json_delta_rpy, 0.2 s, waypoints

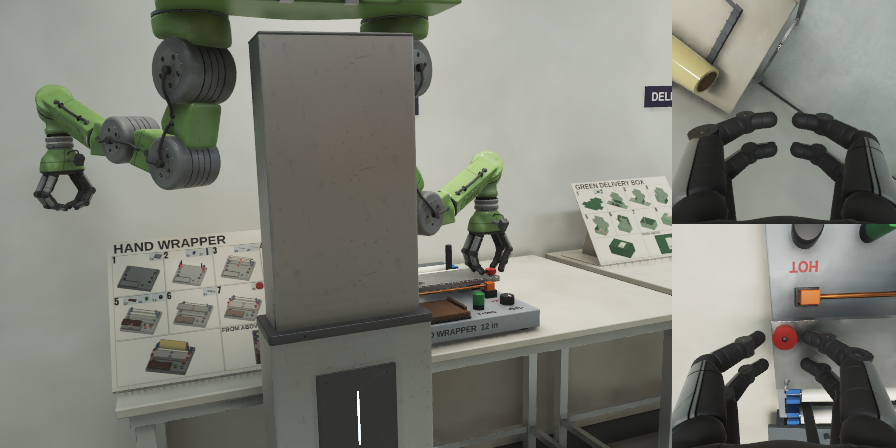R 244 -515 111, -1 -1 -100, 2 100 -1, 39, tips 19 -28 146, 18 27 146, -18 28 146, -18 -27 147. L 497 492 311, 0 0 -100, -57 82 0, 14, tips 18 15 131, 18 -15 131, -18 -15 130, -18 15 131. Base. Camera -980 281 462, 94 -30 -15, -31 -95 -4

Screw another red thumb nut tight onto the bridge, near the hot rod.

{"right": {"position": {"x": -2.1, "y": 8.3, "z": -0.3}, "rotation": {"roll": 0.1, "pitch": 0.1, "yaw": 26.3}, "grip": 0.32, "index": {"index_x": 0.0, "index_y": -0.3, "index_z": -0.1}, "middle": {"middle_x": 0.0, "middle_y": -0.4, "middle_z": -0.1}, "ring": {"ring_x": 0.0, "ring_y": 0.5, "ring_z": -0.6}}, "left": {"position": {"x": 0.2, "y": -0.1, "z": 0.0}, "rotation": {"roll": -0.1, "pitch": 0.0, "yaw": 0.0}, "thumb": {"thumb_x": 0.0, "thumb_y": 0.3, "thumb_z": 0.0}, "index": {"index_x": 0.0, "index_y": 0.2, "index_z": -0.1}, "middle": {"middle_x": 0.0, "middle_y": -0.1, "middle_z": -0.1}, "ring": {"ring_x": 0.0, "ring_y": 0.2, "ring_z": -0.1}}, "base": {"forward": 0.0, "left": 0.2, "turn_left": 0.0}}
